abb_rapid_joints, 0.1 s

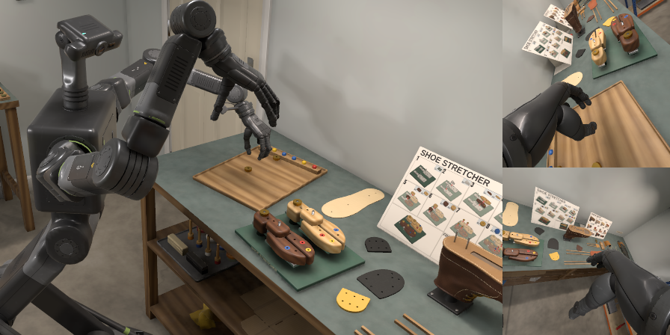R joints 129 48 -64 82 -94 115 -147, 422 -305 579, 0 0 -100, 100 0 0, 96, tips 15 -12 123, 21 106 124, 4 106 125, -13 107 122, -28 104 102. L joints 108 70 -117 90 113 -44 -29, 509 374 150, 0 0 -100, -78 62 0, 35, tips 15 -22 124, 24 -72 126, 7 -72 125, -10 -40 66, -21 -39 60. Torso joints 303. Base. Camera 364 -1353 1022, 7 88 -47, 100 -5 6
T_ROB_R: MoveAbsJ [128.5,48.0,-64.4,82.2,-93.9,115.1,-146.8], vmax, fine, tool0;
T_ROB_R: g_MoveTo 96.0;
T_ROB_R: Set_thumb [15.0,-12.0,123.1];
T_ROB_R: Set_index [21.1,105.7,124.2];
T_ROB_R: Set_middle [4.0,106.3,125.3];
T_ROB_R: Set_ring [-12.5,106.7,121.6];
T_ROB_R: Set_little [-28.1,104.4,102.2];
T_ROB_L: MoveAbsJ [107.5,69.5,-117.2,89.7,112.8,-43.7,-28.9], vmax, fine, tool0;
T_ROB_L: g_MoveTo 35.5;
T_ROB_L: Set_thumb [15.4,-21.6,124.1];
T_ROB_L: Set_index [24.1,-71.8,125.7];
T_ROB_L: Set_middle [6.6,-72.3,124.9];
T_ROB_L: Set_ring [-9.9,-40.1,66.1];
T_ROB_L: Set_little [-21.1,-39.3,59.7];
Set_torso [302.9];
Set_base [0.0,0.0,0.0];

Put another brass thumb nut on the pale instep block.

T_ROB_L: MoveAbsJ [104.7,72.7,-115.1,81.3,118.8,-46.8,-39.6], vmax, fine, tool0;
T_ROB_L: g_MoveTo 35.6;
T_ROB_L: Set_thumb [15.9,-21.2,124.0];
T_ROB_L: Set_index [24.1,-71.8,125.2];
T_ROB_L: Set_middle [6.6,-72.2,124.9];
T_ROB_L: Set_ring [-9.9,-40.0,65.9];
T_ROB_L: Set_little [-21.7,-39.4,59.3];
Set_base [0.1,0.1,0.0];
